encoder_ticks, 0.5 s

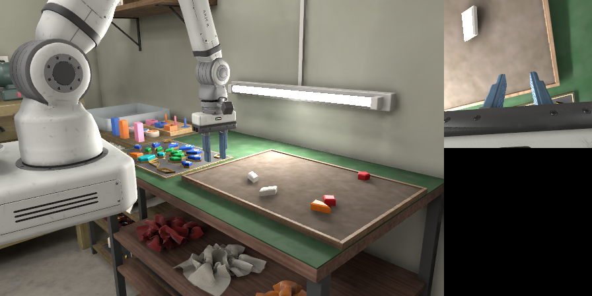R joints -11 33 129 1 17 -76, 451 76 68, 0 1 -100, -100 7 0, 36. Torso joints 508. Base. Camera -53 -733 355, 53 81 -27, 83 -55 -3
1925,2424,3520,2059,2247,1183,36,508,0,0,2048

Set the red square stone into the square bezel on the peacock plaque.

2129,2454,3440,2054,2299,1145,36,508,0,0,2048
